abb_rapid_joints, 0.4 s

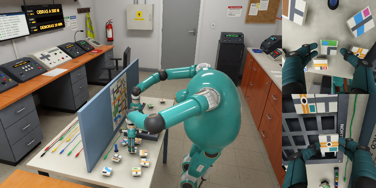R joints 81 29 -76 78 -101 81 -114, 489 -28 64, 2 1 -100, 100 0 2, 44, tips 0 -30 145, 12 30 146, -12 30 146. L joints 71 68 -80 106 -99 72 -26, 423 272 51, -1 2 -100, 17 -99 -2, 59, tips 0 39 145, 12 -38 147, -12 -38 147. Torso joints 486. Base. Camera 85 1243 910, 25 -87 -43, -96 -27 -1
T_ROB_R: MoveAbsJ [81.2,28.7,-75.7,78.0,-101.0,81.0,-114.1], vmax, fine, tool0;
T_ROB_R: g_MoveTo 43.8;
T_ROB_R: Set_thumb [0.0,-30.4,145.2];
T_ROB_R: Set_index [11.5,30.4,146.4];
T_ROB_R: Set_middle [-11.5,30.5,146.4];
T_ROB_L: MoveAbsJ [71.1,67.5,-79.7,105.7,-98.8,72.1,-25.6], vmax, fine, tool0;
T_ROB_L: g_MoveTo 59.5;
T_ROB_L: Set_thumb [0.0,38.5,145.4];
T_ROB_L: Set_index [11.5,-37.7,146.9];
T_ROB_L: Set_middle [-11.5,-38.3,147.0];
Set_torso [486.1];
Set_base [0.0,0.0,0.0];

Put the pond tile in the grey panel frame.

T_ROB_R: MoveAbsJ [80.0,27.8,-76.6,76.9,-102.1,79.6,-114.7], vmax, fine, tool0;
T_ROB_R: g_MoveTo 28.9;
T_ROB_R: Set_thumb [0.0,-16.9,142.1];
T_ROB_R: Set_index [11.5,19.5,144.3];
T_ROB_R: Set_middle [-11.5,20.4,144.4];
T_ROB_L: MoveAbsJ [69.5,66.3,-80.4,104.4,-100.4,70.6,-25.6], vmax, fine, tool0;
T_ROB_L: g_MoveTo 45.7;
T_ROB_L: Set_thumb [0.0,30.8,145.5];
T_ROB_L: Set_index [11.5,-30.2,146.9];
T_ROB_L: Set_middle [-11.5,-30.8,147.0];
Set_base [0.0,-0.2,0.0];
